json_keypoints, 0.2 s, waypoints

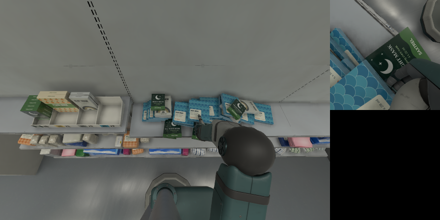R 168 582 113, 6 94 -33, 7 -33 -94, 32, tips 15 23 125, 21 70 125, 4 71 126. Base. Head 90 62. Camera -60 238 890, 0 47 -88, 100 0 0
{"arm": {"points": [160.3, 469.3, 152.4, 166.1, 591.1, 137.4, 169.8, 573.5, 88.1], "thumb": [15.2, 23.0, 124.6], "index": [21.2, 70.4, 125.2], "middle": [3.8, 70.6, 125.6]}, "base": [0.0, 0.0, 0.000], "head": [1.569, 1.081]}

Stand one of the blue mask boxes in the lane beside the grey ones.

{"arm": {"points": [160.5, 469.0, 152.5, 166.5, 589.0, 132.4, 169.3, 575.1, 93.2], "thumb": [15.2, 29.0, 124.6], "index": [21.2, 66.4, 125.2], "middle": [3.8, 64.6, 125.6]}, "head": [1.567, 1.081]}
